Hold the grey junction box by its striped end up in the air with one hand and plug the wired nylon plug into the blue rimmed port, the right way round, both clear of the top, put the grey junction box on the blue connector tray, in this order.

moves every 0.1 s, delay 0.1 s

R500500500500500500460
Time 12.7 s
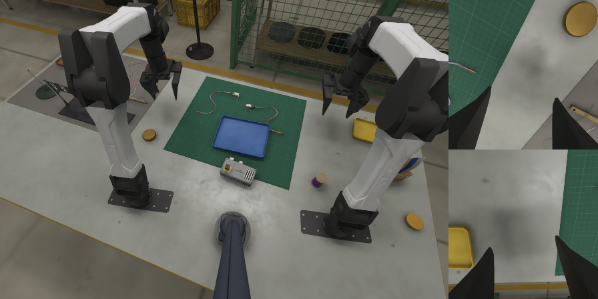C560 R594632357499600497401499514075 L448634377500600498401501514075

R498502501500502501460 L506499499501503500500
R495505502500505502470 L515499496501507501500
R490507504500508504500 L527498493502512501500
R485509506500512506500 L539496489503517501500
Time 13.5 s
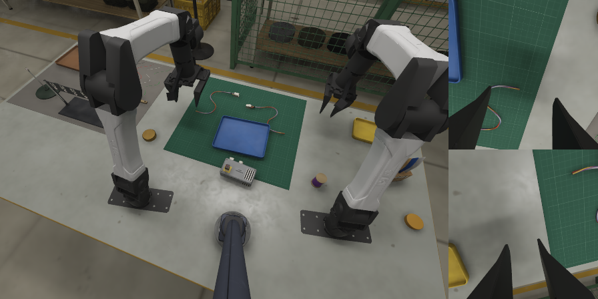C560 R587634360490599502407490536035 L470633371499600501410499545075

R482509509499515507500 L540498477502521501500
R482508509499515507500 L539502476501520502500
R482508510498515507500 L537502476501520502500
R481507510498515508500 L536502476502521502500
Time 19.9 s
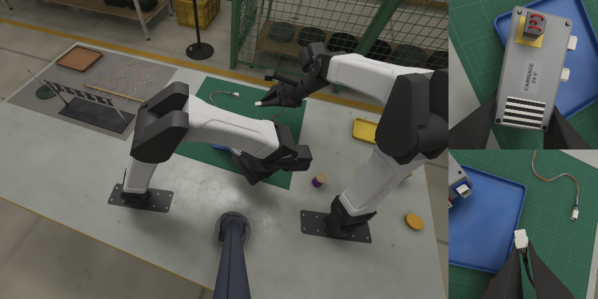C560 R530628366443580521484464592013 L516642333483587546587491549056

R490497494 L490481523510516507500
R495498497 L490481522510515508500
L489481521510514508500
L491482517509512507500
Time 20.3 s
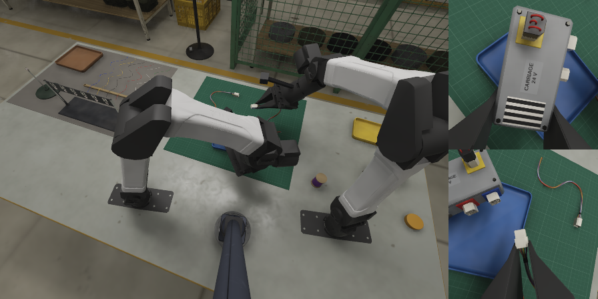C560 R527628364443580521483464592013 L513638340486581557596497528056

L492484512507509505500
L495487508506505503500
hold
hold
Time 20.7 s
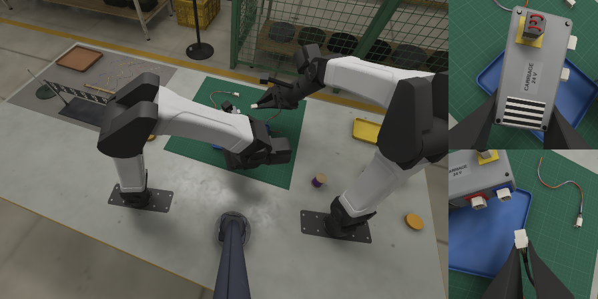C560 R527628364443580521483464592013 L511636343487577562598502518056

hold
R494499498502497498500
R488501496503494496500
R485501496503493495500
R485502497502494495500
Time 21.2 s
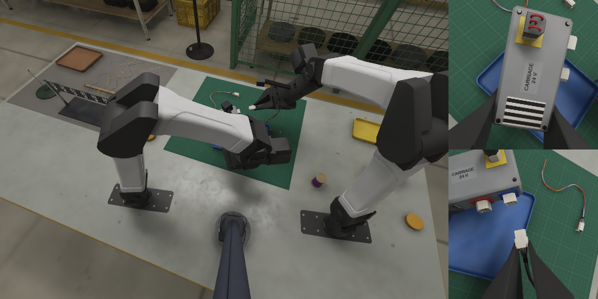C560 R525628362445581520478462590013 L511636343487577562598502518056

R485505496500496496500
R486507494
R491505496499500499500
hold
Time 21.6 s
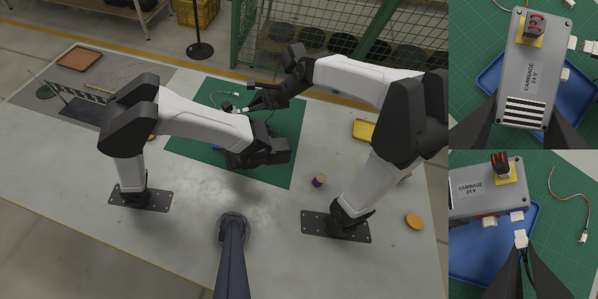C560 R520629361447583519472462588013 L510636343487577562598502518056

R499505499
hold
R499504498499500499500
R497502497
R495501496500500500500
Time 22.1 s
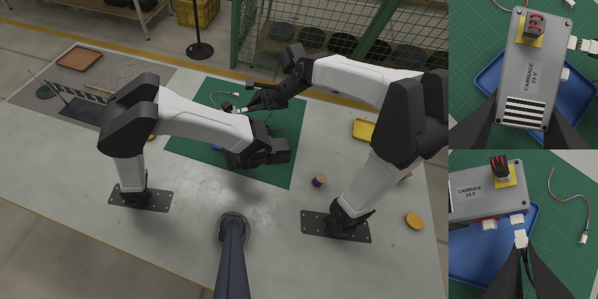C560 R519629361447583519473462588013 L510636343487577562598502518056

R495500496
R495499496 L501491505
R488495491500497503500 L512489504504504496500
R482491486499494507500 L523487504505507493500
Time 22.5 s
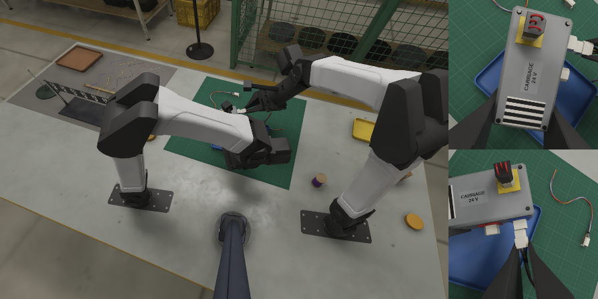C560 R518629360447583518472463589013 L510636343487577562598502518056

R481490485499493507500 L524486505505507493500
R481490485 L524486506
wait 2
R491494494499497504500 L511488506505503496500
R499497501499499501500 L500490506504500498500
R498497503499500500500 L498490506504500499500
R493497502500499501500 L501490505
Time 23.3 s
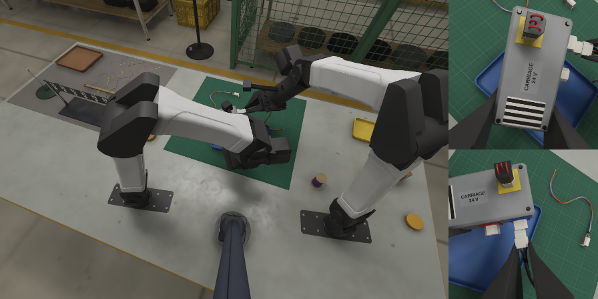C560 R518630360447583518472463589013 L510636343486577562598503518056

R485496495499497504500 L513490504504504496500
R479494488498494507500 L524489504505507493500
R478493487498493507500 L524488505505507493500
hold
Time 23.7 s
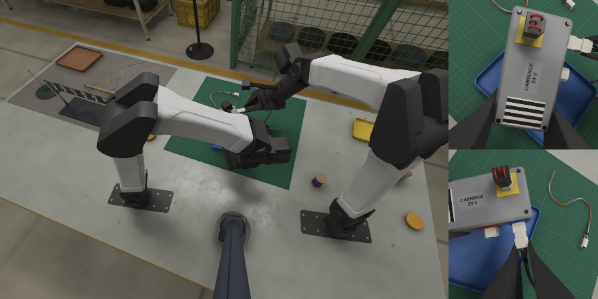C560 R517629360447583518473463589013 L511636343488577562598502518056

R479494487498493507500 L523488505
hold
R477493485498492508500 L526487505505508493500
R468488477497489512500 L539483504506512490500
R457482468495484516500 L555479503507516486500
R448476458494480521500 L570473502509520482500
R439469449493476525500 L586466500511524477500
R432462439491471529500 L599459498513528473500
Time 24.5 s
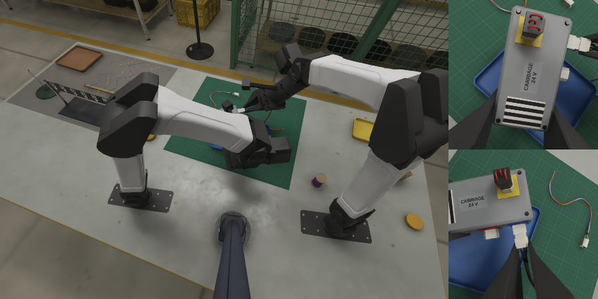C560 R516628359446582518472463588013 L512636343488578562599502516056

R426456431490468533500 L610452495515531470500
R425455429489467533500 L612450495516531469500
hold
L609450495
hold
R427457432490469532500 L606451496515529470500
R435462441491473528500 L593457498513525473500
R444469452493477524500 L578465500511521477500
R454477463494482519500 L562472502510516481500
R464484473496487514500 L546479504508511486500
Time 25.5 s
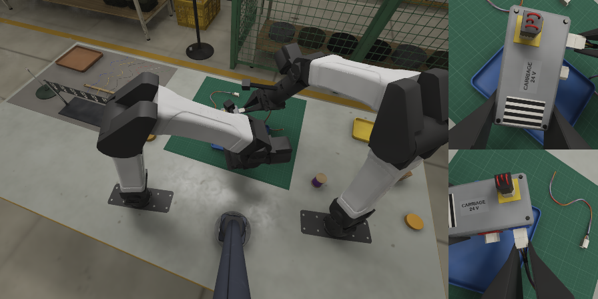C560 R516628359446582517472463588013 L513636343489578562599502514056

R475490482498491509500 L529484505507506490500
R488497492499496505500 L513488506505502494500
R502503501500501500500 L497491506504497499500
R512508508500505496500 L483493505504493503500
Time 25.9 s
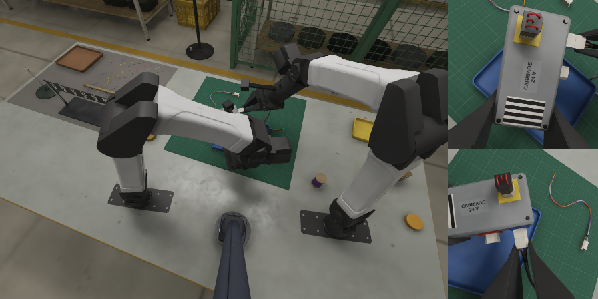C560 R516629360447583518472462588013 L511636343488578562599503516056

R515508509501505495500 L482493504504493503500
hold
hold
R508506505500503497513 L490493504503496501500
R504504502500501498500 L495492504503497500500
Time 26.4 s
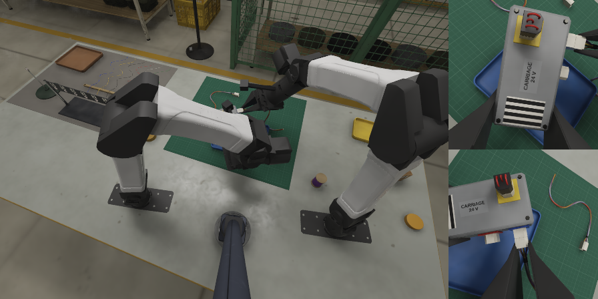C560 R516629360447583519473462588013 L510636343487577562598503517056

R504504502500501499500 L496492504504498500500
R504504502
hold
hold
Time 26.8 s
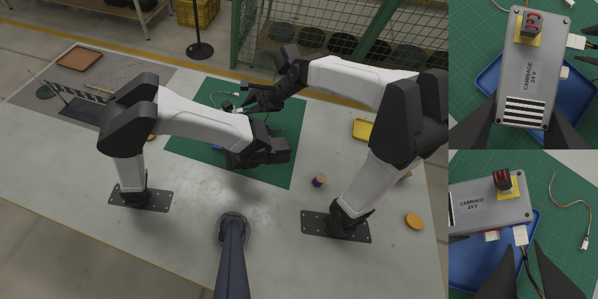C560 R516629360447583519473462589026 L510636343486577562598503518056

hold
hold
R507494501500500500500
R512484501501500501500 L498493504503499499500
R517474507503502501500 L500496504502499500500
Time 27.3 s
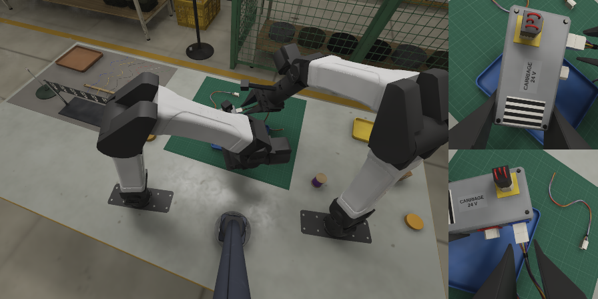C560 R517629360447583519473463589026 L510636343486577562598503518056

R520466515507504502500 L501499504501498500500
R521465529510508502500 L504500506499494499500
R521469537511510502500 L507501507497490497500
R517476533510509501500 L510502508496486495500
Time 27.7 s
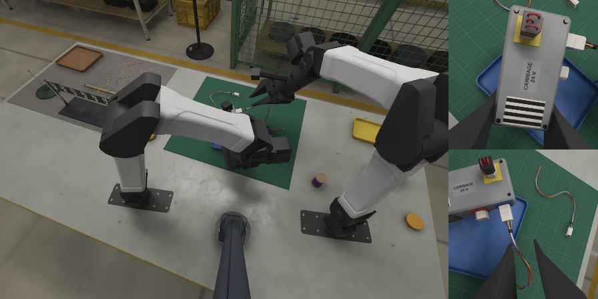C560 R524621366448581526478458588026 L510637344484578560598504521056

R512483524507506501500 L511503507494484494500
R507490513504504500500 L512504507494482493500
R504495508 L512505507494481493500
R502498505 L511508507495481494500
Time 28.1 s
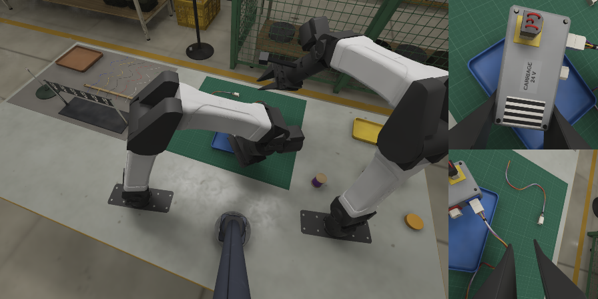C560 R529614374449578537486450585026 L514638345480584550593500537056

L510510507495481495500
L509511507495481495500
L508512506495481496500
L506516505496484498500
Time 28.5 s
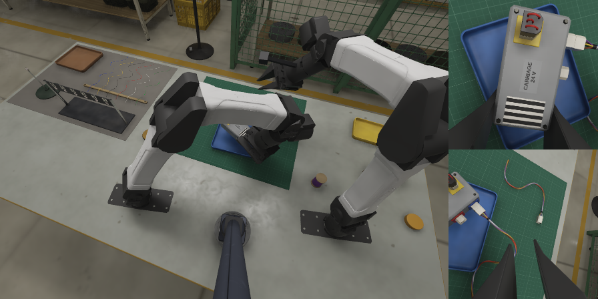C560 R529614374450578537486450585026 L519643347476591534578497562056

L504520504497488500500
L500524503498492502500
L497525503499496503500
L497519503
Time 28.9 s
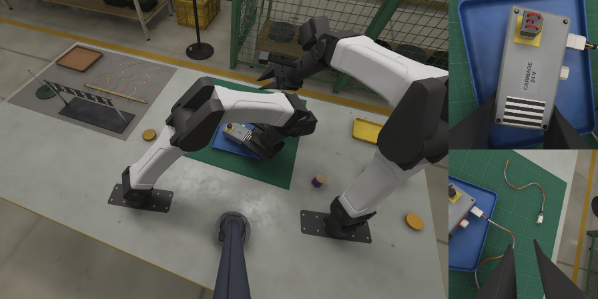C560 R529614374450578537486450585026 L521651347473593525566499575056

L496511502
hold
L496510502
L496510502500499503500
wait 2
L497510502500499502515
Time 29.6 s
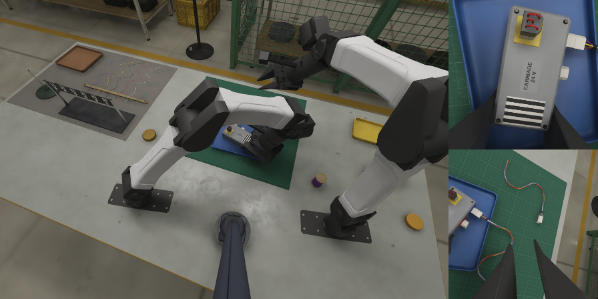C560 R529614374450578537486450585026 L521654347472593524566500575056

hold
hold
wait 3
L501498500501500500500
L504487498502500498500
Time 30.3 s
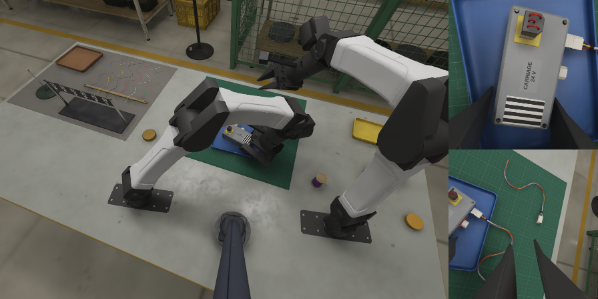C560 R529614374450578537486450585026 L522654347473593524566500575071

L506475497501500495500
L508464494501500492500
L511454493503500488500
L512450494504500485500
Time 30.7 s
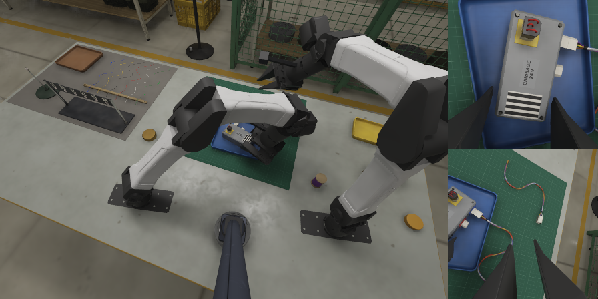C560 R529614374450578537486450585026 L522651347474593524566499575071

L509457496503500487500
L504468496502500491500
L501482496501500495500
L501490497
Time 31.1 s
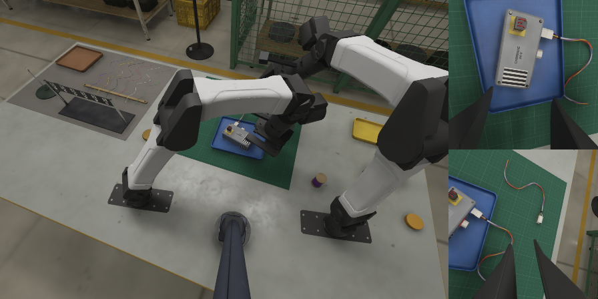C560 R529614374450578537486450585026 L526635345489595528565485575071

hold
hold
hold
hold
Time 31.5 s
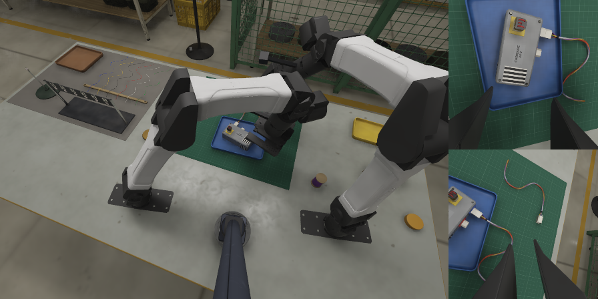C560 R529614375450578537486450585026 L526634345490595529565484575071

hold
hold
hold
hold
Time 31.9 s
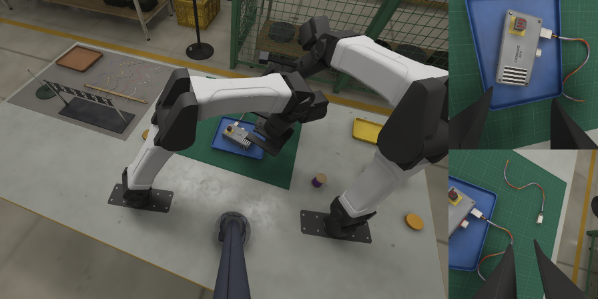C560 R529614375450578537486450585026 L526634345490595529565484575071

done
